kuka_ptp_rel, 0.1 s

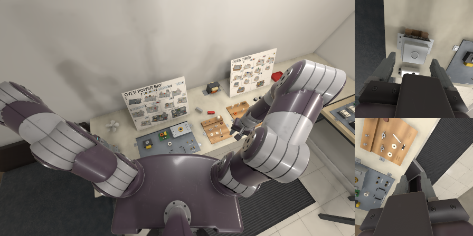R joints 32 9 45 113 3 13 -7, 310 -329 209, 0 0 -100, -47 -88 0, 32. L joints 57 35 27 111 4 7 -41, 250 455 153, 0 1 -100, 34 -94 -1, 82. Torso joints 902. Base. Camera 32 1 902, 48 0 -87, -1 -100 0

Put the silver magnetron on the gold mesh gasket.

R: PTP_REL {A1 -0.02, A2 0.01, A3 0.00, A4 -0.01, A5 -0.05, A6 0.00, A7 0.07}
